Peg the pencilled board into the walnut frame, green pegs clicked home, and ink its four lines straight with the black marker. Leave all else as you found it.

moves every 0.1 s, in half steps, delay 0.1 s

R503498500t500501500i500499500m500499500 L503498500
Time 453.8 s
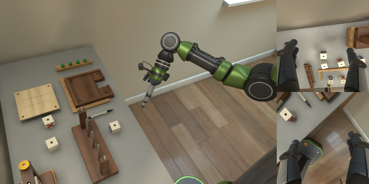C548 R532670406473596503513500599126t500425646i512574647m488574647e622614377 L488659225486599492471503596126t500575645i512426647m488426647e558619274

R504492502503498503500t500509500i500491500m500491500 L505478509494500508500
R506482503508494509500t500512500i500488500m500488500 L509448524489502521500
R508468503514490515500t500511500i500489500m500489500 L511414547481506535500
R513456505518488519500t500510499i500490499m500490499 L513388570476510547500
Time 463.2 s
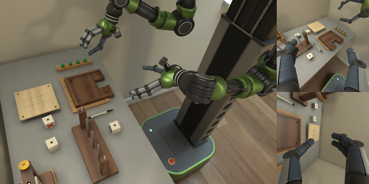C548 R468640430443547432470412464046t500468646i512531646m488531646e570631485 L522637389417550524528500596126t500575645i512426647m488426647e638630396

R503550500e497556500 L503550500e499556499
R501540501e493556498 L503540500e496556498
hold
hold
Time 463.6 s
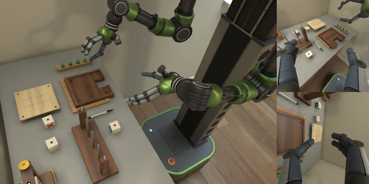C548 R468648430443547432470412464046t500468646i512531646m488531646e570640485 L522645389417550524528500596126t500575645i512426647m488426647e638639396

hold
hold
R499504499t500501500i500499500m500499500
R481520485504500496500 L503500503
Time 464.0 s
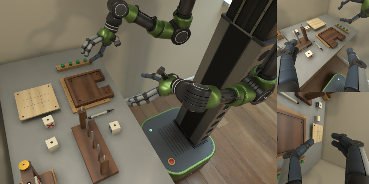C548 R468649430443547432470412464046t500468646i512531646m488531646e569643485 L522647389417550524528500596126t500575645i512426647m488426647e638642396

R457542469509500492500 L505498506
R431566453515502486500 L505498509500502500500
R413582442519502485500 L507498510
R403590435520502484500 L507496510
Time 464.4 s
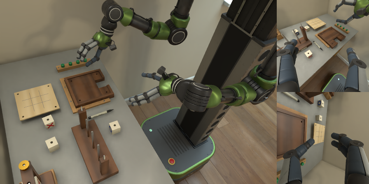C548 R462655426445551434467414461044t500469646i512530646m488530646e563642483 L522646389417550524528500596126t500575645i512426647m488426647e638641396

R400594432522502482500 L508496509500502500500
R400594432522502482500 L508496509
R402592433522502482500 L508496509
R415578442519502485500 L507496507500502500500
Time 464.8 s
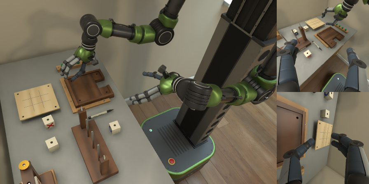C548 R446670416450564441458423452044t500469646i512530646m488530646e544638474 L523646391417550525529500596126t500575645i512426647m488426647e639641397

R433562456515502486500 L505498506
R460538472 L504498504
hold
hold
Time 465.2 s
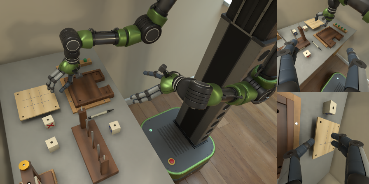C548 R434682407455572448452431446044t500469646i512530646m488530646e528631465 L524646392417550525529500596126t500575645i512426647m488426647e640641397

hold
hold
hold
R496514498498500504500
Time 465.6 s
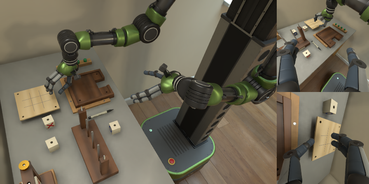C548 R433683407455573448452432445044t500469646i512530646m488530646e527630464 L524646392417550525530500596126t500575645i512426647m488426647e640641397

R492528497497500506500
R489538497494500505500
R487538498493500507500
R486534497491500508500
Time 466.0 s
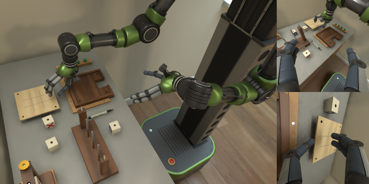C548 R432686406454571447453430446044t500469646i512530646m488530646e527630464 L524646392417550525530500596126t500575645i512426647m488426647e640641397

R487528495488500511500
R483518494483500516500
R483510494475500523500
R482502495472500526500
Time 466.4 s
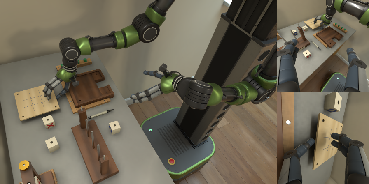C548 R429691405450565443457424451044t500469646i512530646m488530646e527630465 L524646392417550525530500596126t500575645i512426647m488426647e640641397

R483500497474500525500
R490500498481500518500
R494502500
hold
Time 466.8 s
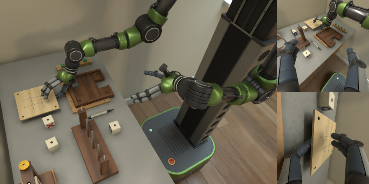C548 R426691404443550435468413462043t500469646i512530646m488530646e530632468 L524646392417550525530500596126t500575645i512426647m488426647e640641397

hold
hold
hold
hold
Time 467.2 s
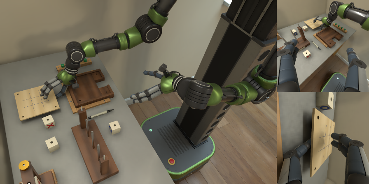C548 R425691404442547434469412464044t500469646i512530646m488530646e530632468 L524646392417550525530500596126t500575645i512426647m488426647e640641397

R503496500497500500500t500504500i500496500m500496500
R501496501494502500500t500505500i500495500m500495500
R501494501493502501500t500505500i500495500m500495500
R503492503490502501500t500505500i500495500m500495500
R503490503490500501500t500501500i500495500m500495500
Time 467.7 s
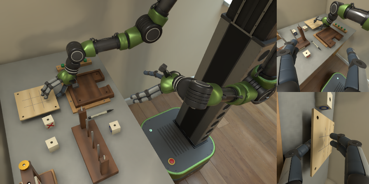C548 R425691404441546433469411466035t500473646i512526646m488526646e531633469 L524646392417550525530500596126t500575645i512426647m488426647e640641397

R504490504490500501500t500499500i500495500m500495500
R504490504489502502500i500495500m500495500
R503490506487502501500i500495500m500495500
R503490506487502501500i500495500m500495500
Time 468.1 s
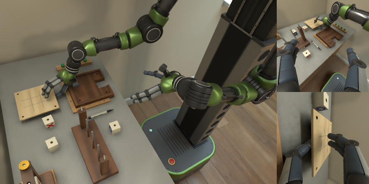C548 R426690405441542431469409471029t500473646i512520646m488520646e532633470 L524646392417550525530500596126t500575645i512426647m488426647e640641397

R503490506489502502500i500495500m500495500
R504492504490502501500i500495500m500495500
R503492503490502501500i500495500m500495500
R503492503i500495500m500495500
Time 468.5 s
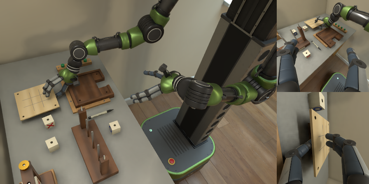C548 R426689405440537429470407478024t500473646i512514647m488514647e533634471 L524646392417550525530500596126t500575645i512426647m488426647e640641397

R503494503493500501500i500495500m500495500
R503494503493500501500i500495500m500495500
Ri500495500m500495500
Rt500502500i500499500m500499500
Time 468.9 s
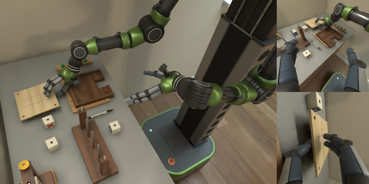C548 R426688406439533428470406482019t500473646i512509647m488509647e534635472 L524646392417550525530500596126t500575645i512426647m488426647e640641397

R504492502497500503500t500508498i500496498m500496498
R508470503493500510500t500517494i500490494m500490494
R515446505485502519500t500524489i500484491m500484491
R534428512479502525500t500520490i500486492m500486492
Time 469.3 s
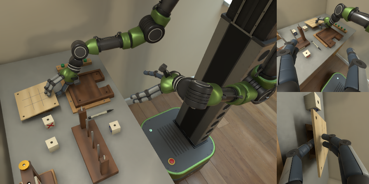C548 R426686406439531427471406484006t500480644i512503645m488503645e535635473 L524646392417550525530500596126t500575645i512426647m488426647e640641397

R552424523478502526500t500518492i500486493m500485493
R575438536482502519500t500517493
R591458547487500512500t500516494i500484492
R602478553491500505500m500485491
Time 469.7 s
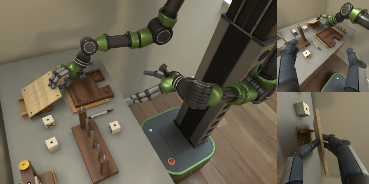C548 R433675409435515426483402494000t500485641i512502644m488502644e547640477 L524646392417550525530500596126t500575645i512426647m488426647e640641397

R604488556493500501500
R607492556494500500500
R607494556494500500500
R609494557
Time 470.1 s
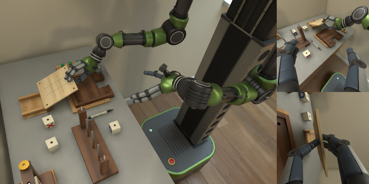C548 R449672418434511425485401498000t500484642i512502645m488501644e565642484 L524646392417550525530500596126t500575645i512426647m488426647e640641397

R609496557494500500500
R604496556
R600500551
R585506544497500500500
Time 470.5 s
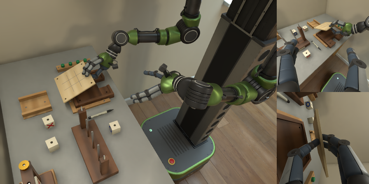C548 R466672427434510425484401501000t500484642i512502645m488501644e584641488 L524646392417550525530500596126t500575645i512426647m488426647e640641397

R568514535
R543512523i500483490m500485491
hold
hold
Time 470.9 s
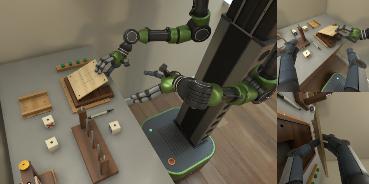C548 R478673433434510425484401502000t500484642i512502645m488501644e596639489 L524646392417550525530500596126t500575645i512426647m488426647e640641397

hold
R501500501
Rt500515495m500484491
hold
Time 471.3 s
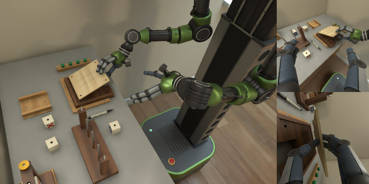C548 R479674434434509425484401502000t500484642i512502645m488501644e597638489 L524646392417550525530500596126t500575645i512426647m488426647e640641397

hold
R501516501496500504500
R503530503490502507500
R501536504490502507500
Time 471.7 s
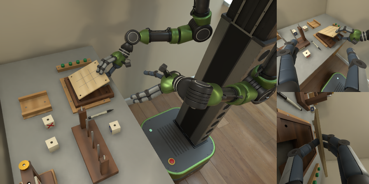C548 R479675434434508425485401503000t500484643i512502645m488501644e597638489 L524646392417550525530500596126t500575645i512426647m488426647e640641397

R501532504
R500522506
R498514507
R497508506501500501500
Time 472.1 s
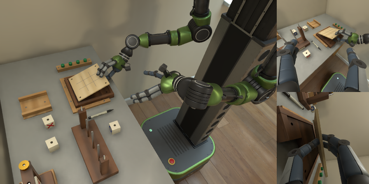C548 R479680434434504425487401507000t500484643i512502645m488501644e596639489 L524646392417550525530500596126t500575645i512426647m488426647e640641397

R497506506503500503500
R499508501507500504500
R499508496508500506500
R497506491507500504500
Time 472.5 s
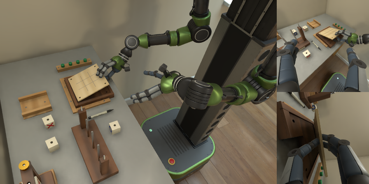C548 R478682435434504425488401505000t500484643i512502645m488501644e596639488 L524646392417550525530500596126t500575645i512426647m488426647e640641397

R496502490506500503500i500482489m500484490
hold
hold
hold
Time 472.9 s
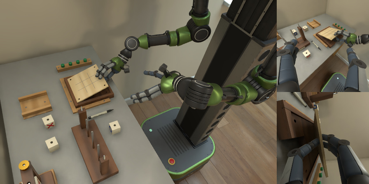C548 R478682434434506425490401502000t500484643i512502645m488501644e595639489 L524646392417550525530500596126t500575645i512426647m488426647e640641397

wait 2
R500502497510500496500t500511496i500486492m500488493 L508518503503498503500
R500506497519498491500t500504499i500495498m500496498 L514536506503496506500
R499510496526498487500t500499500i500501500m500501500 L520552509501494507500
R497512494530498485500t500498500i500502500m500502500 L521558508501494507500
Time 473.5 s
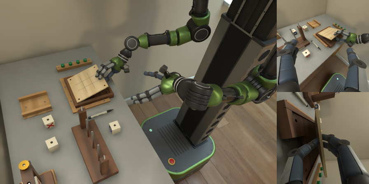C548 R478683433434510426488401497001t500484643i512502645m488501644e595639490 L525648392417549525529500596126t500575645i512426647m488426647e641641398

R496514493532498484500t500497500i500503500m500503500 L521560508503494509500
R496516493532498484500t500496500i500504500m500504500 L521560508503494509500
R497516494529498484500t500489501i500517501m500517501 L522560509503494509500
R500516497526498484500t500487502i500517501m500517502 L522560509503494509500
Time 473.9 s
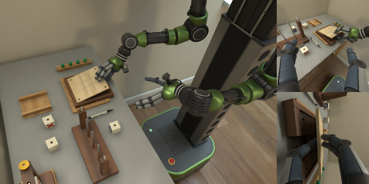C548 R477685432437528428480404481008t500480643i512505645m488504644e591640491 L528657393414545523526500597126t500575645i512426647m488426647e649639401

R499516499520498486500t500487502i500514501m500514501 L522560509503494509500
R500516500516500488500t500491502i500507501m500508501 L524560508501494507500
R503518500514500489500 L521558508501494507500
R508516503513500490500 L521554508501494507500
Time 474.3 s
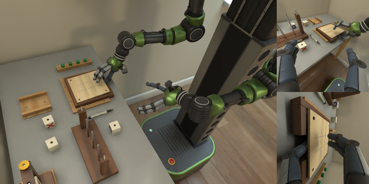C548 R477689432440542432472409469039t500465645i512521646m488521646e587641491 L531667395411540521523500597126t500575645i512426647m488426647e654637404

R524512511509500492500 L514536506
R539504521t500502500 L510520505
R549484526t500503500
R549460528499502496500t500502500
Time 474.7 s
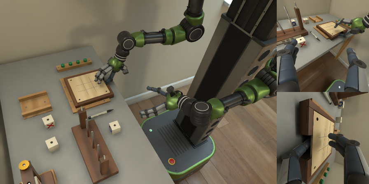C548 R480691433442548434468412464040t500465646i512522647m488523646e588640491 L533674396409538519520500598126t500575645i512426647m488426647e656636405

R533436526486518483500t500504500
R515424527473536462500t500506499
R493430528456556442500t500507499
R479442530446568428500t500507500
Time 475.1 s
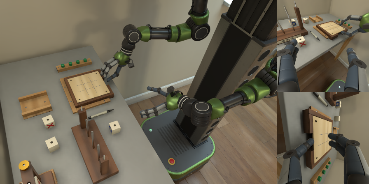C548 R486683438441550436458414472037t500469646i512522647m488523646e594639492 L533674396409537519520500598126t500575645i512426647m488426647e656636405

R471456533439578417500
R466466534436584412500
R462472538438588410500
R458478543440594410500
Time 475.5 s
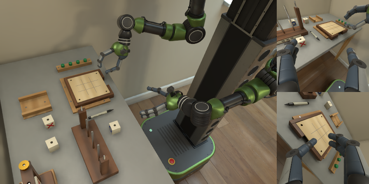C548 R481675443439557445424439522030t500475646i512522647m488523646e587641487 L533674396409538519520500598126t500575645i512426647m488426647e656636405

R453486550448600412500
R447496555457606414500
R439508563474612414500
R431520570488614415500
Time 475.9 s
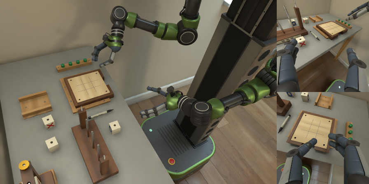C548 R474673451444572458434491574030t500476646i512522647m488523646e579642485 L533674396409538519520500598126t500575645i512426647m488426647e656636405

R426530576500616415500
R423534578505614415500
R424532574508608421500
R431532567511596430500
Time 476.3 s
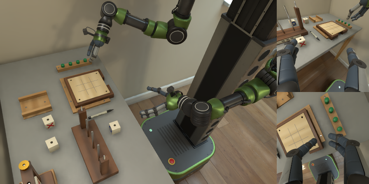C548 R462678463466593486493512599030t500476646i512522647m488523646e565642485 L533674396409538519520500598126t500575645i512426647m488426647e656636405

R449540551509572448500
R469544534505548465500
R487536518503526480500
hold
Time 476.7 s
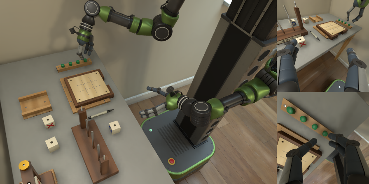C548 R453685473496600499539502592030t500476646i512522647m488523646e548640486 L533674396409538519520500598126t500575645i512426647m488426647e656636405

R500506503
R501500501501502501500
hold
hold
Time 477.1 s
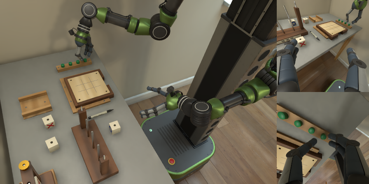C548 R452687474500600500544500590030t500476646i512522647m488523646e546639486 L533674396409538519520500598126t500575645i512426647m488426647e657636405

hold
R503512500t500509500i500492500m500492500
R503524500t500513500i500488500m500489500
R504530502t500507500i500495500m500495500
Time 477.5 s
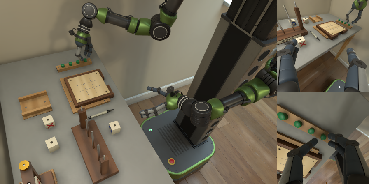C548 R452688474500600500544500590022t500480646i512519647m488519647e546640486 L533674396409538519520500598126t500575645i512426647m488426647e657636405

R503526500t500505498i500496499m500496499
R503518500t500503500i500496500m500497500
R503512500t500503500i500498500m500499500
Rt500506498i500496499m500497499
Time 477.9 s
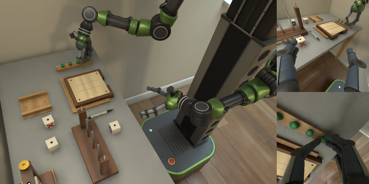C548 R453692474500600500544500590010t500486646i512513647m488514646e547640486 L533674396409538519520500598126t500575645i512426647m488426647e657636405

Rt500509496i500494497m500495498
Rm500494498
R501498501t500508497i500494498m500494498
R501484501
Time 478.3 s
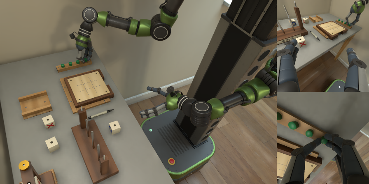C548 R453693474500600500544500590008t500488645i512513646m488513646e547640486 L533674396409538519520500598126t500575645i512426647m488426647e657636405

R503468500
R503452500
R503446497
R502444482t500506498m500495499
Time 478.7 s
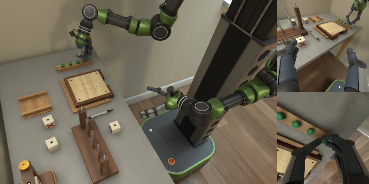C548 R453688474500600500544500590007t500488645i512513647m488513646e547640486 L533674396409538519520500598126t500575645i512426647m488426647e657636405

R504450461t500504499i500495498m500496499
R508464424
R512480390t500506498i500494498m500495498
R514492366
